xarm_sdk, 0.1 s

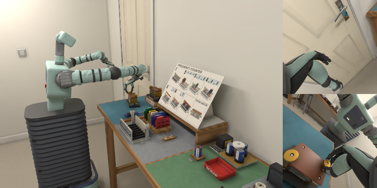R 544 -121 93, 0 0 -100, -95 30 0, 16, tips 12 25 104, 19 55 105, 3 51 105. L 562 417 146, 0 0 -100, -100 0 0, 66, tips 13 0 104, 18 -78 105, 3 -79 106. Base. Camera -40 -1680 658, 38 86 -33, 91 -41 -2
right.set_servo_cartesian([544.3, -121.5, 93.2, -180.0, -0.2, -107.4])
right.set_gripper_position(167)
right.move_thumb(11.7, 24.6, 104.1)
right.move_index(19.0, 54.8, 104.9)
right.move_middle(2.9, 51.2, 104.8)
left.set_servo_cartesian([562.3, 416.6, 146.4, -179.9, -0.2, -89.9])
left.set_gripper_position(693)
left.move_thumb(12.6, -0.2, 104.3)
left.move_index(17.9, -78.5, 105.4)
left.move_middle(3.3, -78.6, 105.5)
base.move(0.0, 0.0, 0.0)

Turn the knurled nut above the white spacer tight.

right.set_servo_cartesian([544.5, -122.8, 93.8, -180.0, -0.3, -113.9])
right.set_gripper_position(8)
right.move_thumb(17.9, 48.1, 95.1)
right.move_index(17.2, 39.3, 99.0)
right.move_middle(3.6, 45.0, 101.5)
left.set_servo_cartesian([562.2, 415.4, 146.9, -179.9, -0.1, -89.9])
left.move_thumb(12.6, -0.4, 104.3)
left.move_index(17.8, -77.9, 105.3)
left.move_middle(3.4, -78.3, 105.5)
base.move(0.0, 0.1, 0.0)
